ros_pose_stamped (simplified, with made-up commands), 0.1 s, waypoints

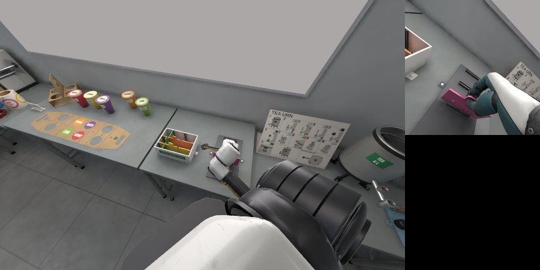R 303 -371 109, 4 -6 -100, 61 -79 7, 0, tips 15 38 124, 23 52 126, 6 52 125, -9 40 61, -20 39 55. Base. Head -35 50. Camera 52 -48 742, 52 -36 -77, -57 -82 0
pose: {position: {x: 0.3032, y: -0.3706, z: 0.1090}, orientation: {x: 0.946, y: 0.321, z: 0.010, w: 0.033}}
gripper: {position: 0.0000}
thumb: {thumb_x: 0.0150, thumb_y: 0.0381, thumb_z: 0.1240}
index: {index_x: 0.0234, index_y: 0.0521, index_z: 0.1256}
middle: {middle_x: 0.0062, middle_y: 0.0524, middle_z: 0.1249}
ring: {ring_x: -0.0095, ring_y: 0.0402, ring_z: 0.0609}
little: {little_x: -0.0204, little_y: 0.0395, little_z: 0.0550}
base: {forward: 0.0000, left: 0.0000, turn_left: 0.000}
head: {pan: -0.612, tilt: 0.880}

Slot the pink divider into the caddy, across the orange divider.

pose: {position: {x: 0.3030, y: -0.3713, z: 0.1259}, orientation: {x: 0.946, y: 0.321, z: 0.010, w: 0.033}}
thumb: {thumb_x: 0.0170, thumb_y: 0.0534, thumb_z: 0.1184}
index: {index_x: 0.0216, index_y: 0.0448, index_z: 0.1226}
middle: {middle_x: 0.0058, middle_y: 0.0458, middle_z: 0.1213}
ring: {ring_x: -0.0095, ring_y: 0.0402, ring_z: 0.0582}
little: {little_x: -0.0204, little_y: 0.0397, little_z: 0.0526}
base: {forward: 0.0001, left: 0.0000, turn_left: 0.001}
head: {pan: -0.606, tilt: 0.881}
